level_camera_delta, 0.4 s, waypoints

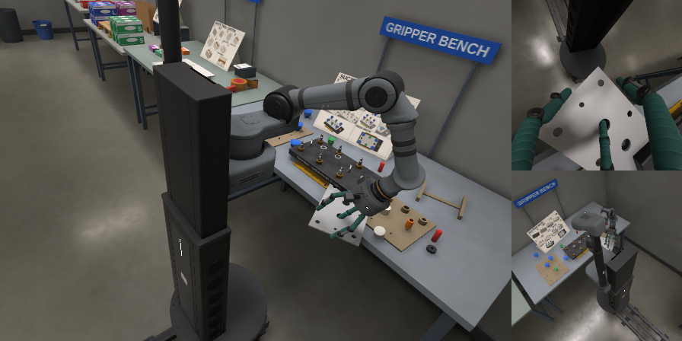R 311 710 713, -45 86 24, -76 -51 39, 100. Base. Camera 748, 5 59 80, 100 -8 0

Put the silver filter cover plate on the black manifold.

R520498539502500499491 B500500500
